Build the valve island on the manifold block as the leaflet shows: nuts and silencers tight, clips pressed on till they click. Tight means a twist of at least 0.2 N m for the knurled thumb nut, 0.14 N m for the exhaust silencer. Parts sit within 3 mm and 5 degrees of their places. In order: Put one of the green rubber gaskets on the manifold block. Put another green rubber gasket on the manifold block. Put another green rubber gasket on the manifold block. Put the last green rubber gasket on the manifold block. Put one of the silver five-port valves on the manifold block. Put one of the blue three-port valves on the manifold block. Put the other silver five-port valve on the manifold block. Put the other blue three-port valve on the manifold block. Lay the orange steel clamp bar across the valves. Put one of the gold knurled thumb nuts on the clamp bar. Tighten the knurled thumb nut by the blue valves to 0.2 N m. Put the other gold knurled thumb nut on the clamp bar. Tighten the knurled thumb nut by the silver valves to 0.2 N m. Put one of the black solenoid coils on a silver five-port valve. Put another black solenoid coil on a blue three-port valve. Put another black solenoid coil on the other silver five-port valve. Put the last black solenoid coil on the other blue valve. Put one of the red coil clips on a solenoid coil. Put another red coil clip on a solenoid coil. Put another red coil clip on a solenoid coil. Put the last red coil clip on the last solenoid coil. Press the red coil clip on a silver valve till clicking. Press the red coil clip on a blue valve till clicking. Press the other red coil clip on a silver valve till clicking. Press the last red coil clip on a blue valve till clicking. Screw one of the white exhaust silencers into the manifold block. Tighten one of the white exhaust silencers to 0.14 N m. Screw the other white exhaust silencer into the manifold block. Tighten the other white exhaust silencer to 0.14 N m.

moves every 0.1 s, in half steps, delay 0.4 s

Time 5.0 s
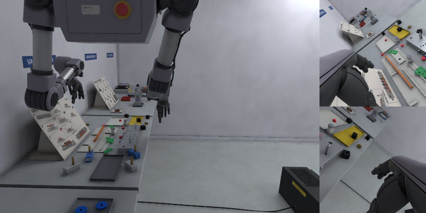C514 R501603589500600500503500600096t515488623i526605624m505606625r484606622l460602603e499532487 L387566554500600500498500400096t515512623i526395624m505394625r484394622l460398603e391543453

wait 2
Rr501490501l500498501
Rr504458494l505476507
Rr505437467l511447495
Rr504448447l512439467
Rr501477457l507461453
Rr500496478l502489465
Rr500499493l499502485
Rr500500495l500501494
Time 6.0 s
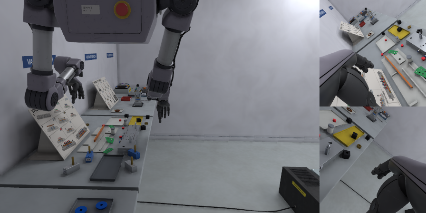C514 R501603589500600500503500600096t515488623i526605624m505606625r488563614l466576610e499532487 L387566554500600500498500400096t515512623i526395624m505394625r484394622l460398603e391543453

R514494497t500503501i500497501m500496500 L502498504504500500500
R534486491502502499500t500507501i499493501m500493500r500501498 L503492510512502498500
R550480486505502497500t500510501i499490501m500490500 L506486515521502497500
R553480484504502495500t500511501i499490500m500489500 L506478519530502497500
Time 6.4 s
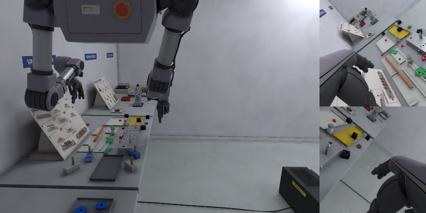C514 R501603589500600500503500600096t515488623i526605624m505606625r489539570l473538563e499532487 L387566554500600500498500400096t515512623i526395624m505394625r484394622l460398603e391543453

R555480488503502496500t500510500i499490500m500489500 L509470520537502496500
R553480489503504496500t500511500i499490500m500489500 L508466518538502498500
R554478486504504498500t500511500i499489500m500489500 L509462516538504498500
R551480485504502498500t500511500i499490500m500489500 L509460513537504496500
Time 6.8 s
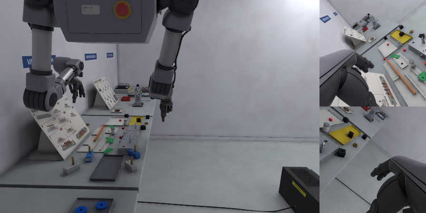C514 R508600587501600502503498600089t515495624i525598626m505600625r489540566l473537560e501534484 L387564556501600509497509400096t515512623i526395624m505394625r484394622l460398603e391543451

R552478487503502496500t500511500i499490500m500489500 L509456509538502495500
R554480486503502496500t500510500i499490500m500489500 L509452504537502496500
R555478488504504495500t500509500i499489500m500489500 L509450500537504496500
R552480487t500509500i499494500m500490500 L509448495536504494500
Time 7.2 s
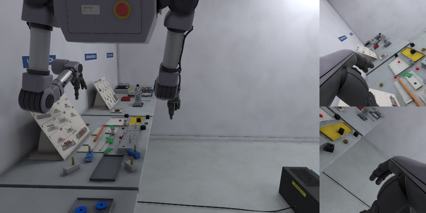C514 R520596584503600504506496600063t515508625i524585626m505586625r489540566l473537560e507537479 L389557562503593536495536407096t515512623i526395624m505394625r484394622l460398603e391543444

R551480488504502498500t500509500i499494500m500495500 L507446492537502493500
R554478486505502497500t500504500i500495500m500496500 L508444486538502495500
R556478485503504496500t500500499i500498500m500499500 L508442482538504495500
R552478487503504496500t500506498i500495499m500495499r500500499l500500499 L506442478537504496500
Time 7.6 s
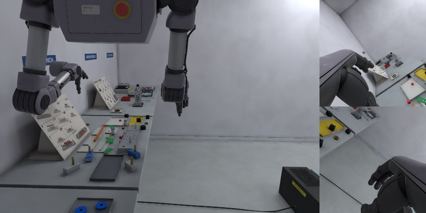C514 R532591582506600507507492599037t515520625i523572626m505572625r489540566l473537560e514540475 L392546564507580560494560421096t515512623i526395624m505394625r484394622l460398603e390542438

R552478487503504496500t500502500i500499500m500499500r500500499l500500499 L506440474537504496500
R553480484503502496500r500499500l500501500 L506440469536502494500
R554478486504502495500i500501500m500502500r500500501l500500501 L504438466537502493500
R555478488 L504440461537504493500
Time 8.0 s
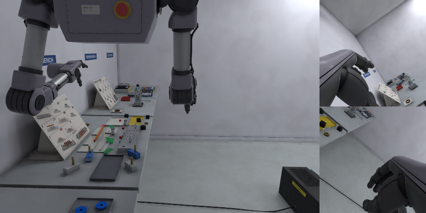C514 R543586579508599509509490599024t515527624i522566626m505565625r489540566l473537560e522541471 L394532562511560579495580441096t515512623i526395624m505394625r484394622l460398603e390541430

R551480488504504498500 L501442456536504494500
R552480487504504495500 L501440452537502493500
R552480487503504496500 L501442447537502493500
R552478487503502496500 L501444444536504494500
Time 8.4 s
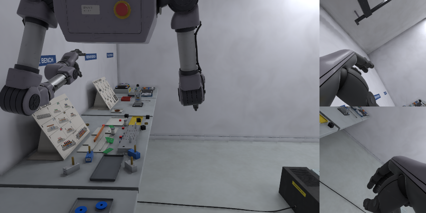C514 R556581576512599512511487598021t515529624i522564626m505564625r489540566l473538559e532540468 L395518555515535593497594465096t515512623i526395624m505394625r484394622l460398603e389539424

R552478487504502498500 L498446442536504494500
R554480486504504498500 L498448437536502494500
R552480487503504496500 L498450435536502494500
R552478487504504495500 L496450431537504493500
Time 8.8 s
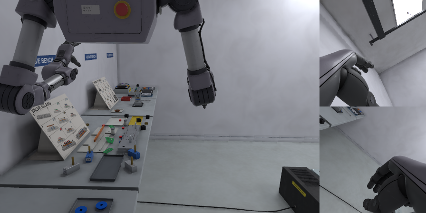C514 R567577574514598514513484598021t515529625i522565625m505565625r489540567l473537560e542539464 L396503545518507598501600493096t515512623i526395624m505394625r484394622l460398603e389536417

R550478486504502495500 L494454428537504493500
R548480487503502496500 L494456423537502493500
R534488491 L494460423536502491500
R515494499502502499500 L492462420536504491500
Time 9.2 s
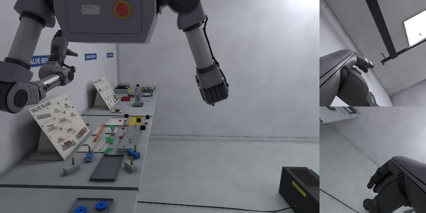C514 R579572571516597516515482597021t515529625i522565625m505565625r489540567l473537560e552536460 L395491530520480596505598519096t515512623i526395624m505394625r484394622l460398603e388533411

L493472433531502494500
R497502499 L494480451523502496500
L497490474514502497500
hold
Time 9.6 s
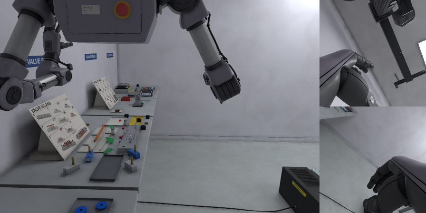C514 R589568569519597518516479596021t515529625i522565625m505565625r489540567l473537560e561532457 L394480513520453586511588546096t515512623i526395624m505394625r484394622l460398603e387529405

L500500500
hold
hold
B500499501
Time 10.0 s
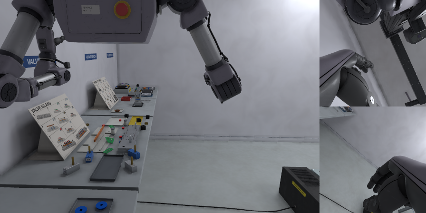C514 R589568569519596518517479596021t515529625i522565625m505565625r489540567l473537560e561532457 L393475501519438576515579560096t515512623i526395624m505394625r484394622l460398603e387527402

B498497505
B497494510
B496490515
B494487520
B492484525
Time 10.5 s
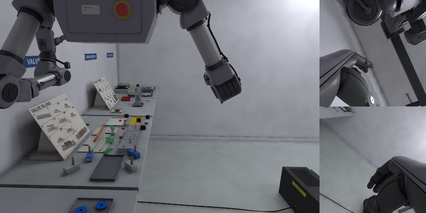C514 R589568569519596518517479596021t515529625i522565625m505565625r489540567l473537560e561532457 L393475501519438576515578560096t515512623i526395624m505394625r484394622l460398603e387527402

B491480530
B490477534
B489475538
B488472543
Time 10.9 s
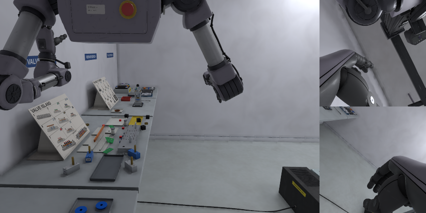C514 R587568572519596519512478597021t515529625i522565625m505565625r489540567l473537560e564532459 L394475496516438577512578561096t515512623i526395624m505394625r484394622l460398603e393527397

B486469548
B485467551
B485464555
B484460560
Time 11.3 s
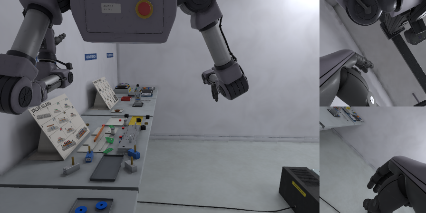C514 R583568580517596521502479598021t515529625i522565625m505565625r489540567l473537560e571532465 L399475485508438578506578562096t515512623i526395624m505394625r484394622l460398603e407527385

B483458564
B482456567
B481454570
B480452572
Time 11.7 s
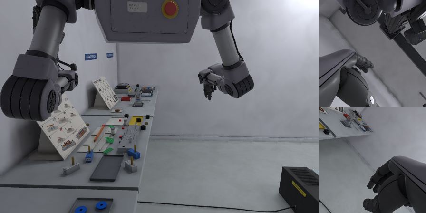C514 R574568591513596523487479597021t515529625i522565625m505565625r489540567l473537560e580532476 L407475468496438578496578562096t515512623i526395624m505394625r484394622l460398603e431527371

B480450575
B480449576
B480449578
B479448580
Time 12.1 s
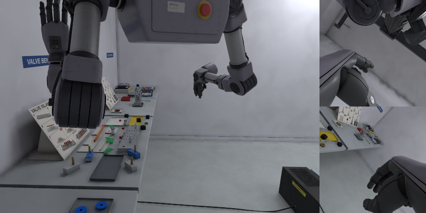C514 R560568603508596525468479592021t515529625i522565625m505565625r489540567l473537560e589532492 L421475449480438576484578560096t515512623i526395624m505394625r484394622l460398603e464527359

B479446581
B478444583
L501500502 B478444584
B478445584
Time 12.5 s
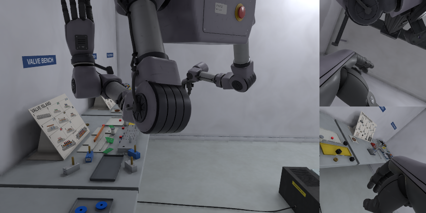C514 R541568614502596526447479582021t515529625i522565625m505565625r489540567l473537560e596532512 L443475431463438569470579554096t515512623i526395624m505394625r484394622l460398603e506527353

B478444585
B478444584
B478443585
B478444584
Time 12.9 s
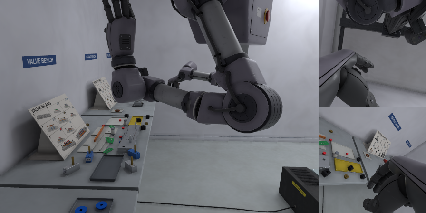C514 R519568619496596526428479566021t515529625i522565625m505565625r489540567l473537560e597532535 L470475418446438557457579545096t515512623i526395624m505394625r484394622l460398603e550527359

B478445583
B478446582
B479446582
B479446581
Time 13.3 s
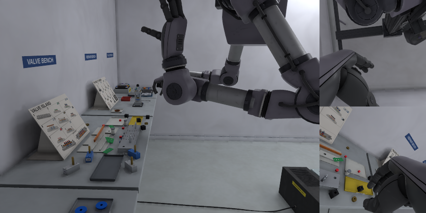C514 R495568619489596524413479545021t515529625i522565625m505565625r489540567l473537560e593532558 L500475412433438541447579532096t515512623i526395624m505394625r484394622l460398603e593527376

B479448578
B480450575
B481453572
B481454571
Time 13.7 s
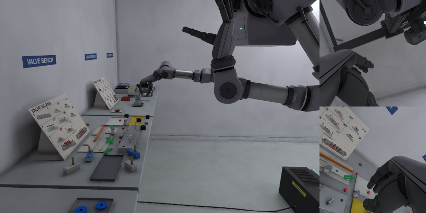C514 R473568613483596520405479522021t515529625i522565625m505565625r489540567l473537560e583532578 L530475413425438523441579518096t515512623i526395624m505394625r484394622l460398603e629527402

B482455568
B483458563
B483460561
B484463557
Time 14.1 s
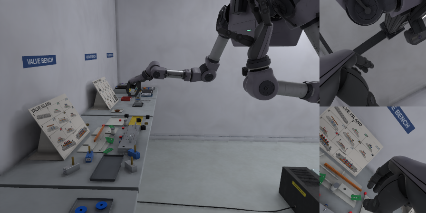C514 R454568603479596516402479499021t515529625i522565625m505565625r489540567l473537560e569532595 L556475422422438505438579503096t515512623i526395624m505394625r484394622l460398603e655527434

B485466553
B486468548
B487471544
B489474540
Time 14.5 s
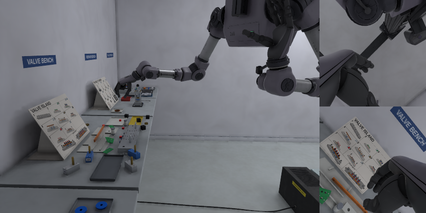C514 R441568590476596512404479479021t515529625i522565625m505565625r489540567l473537560e555532606 L577475434422438490439578491096t515512623i526395624m505394625r484394622l460398603e671527465

B490477536
B491480531
B492483526
B494486521
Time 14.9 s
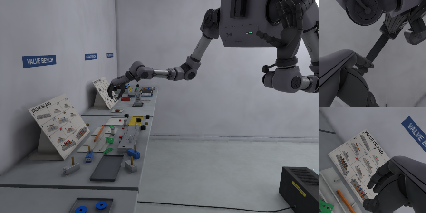C514 R433568580475596508409479465021t515529625i522565625m505565625r489540567l473537560e543532612 L591475445425438478441578482096t515512623i526395624m505394625r484394622l460398603e679527491

B495489516
B496493511
B498496506
hold
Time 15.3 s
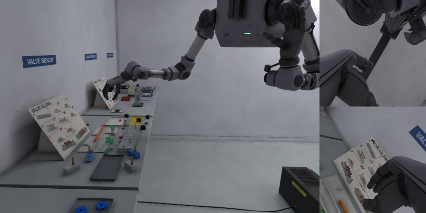C514 R428568572474596505413479456021t515529625i522565625m505565625r489540567l473537560e535532615 L598475454427438470443578476096t515512623i526395624m505394625r484394622l460398603e682527508

hold
hold
hold
hold
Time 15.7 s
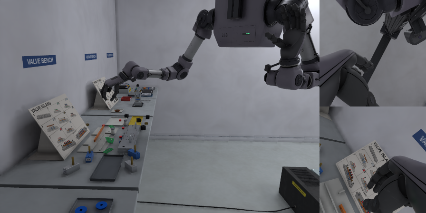C514 R426568569474596504414479453021t515529625i522565625m505565625r489540567l473537560e532532616 L601475457429438468444578474096t515512623i526395624m505394625r484394622l460398603e683527515

R500502500 L500502500
R500510500e500510500 L500510500e500510500
R500520500e500522500 L500520500e500522500
R500532500e500534500 L500532500e500534500
R500542500e502540499 L500542500e498540501
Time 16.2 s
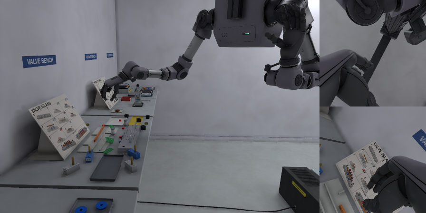C514 R426568569474596504414479453021t515529625i522565625m505565625r489540567l473537560e532532616 L601475457429438468443578474096t515512623i526395624m505394625r484394622l460398603e683527514

R500554500e503544496 L500554500e497544504
R500550500e503542496 L500550500e497542504
R500544500e502542499 L500544500e500542500
R500538500e500540500 L500538500e502540499
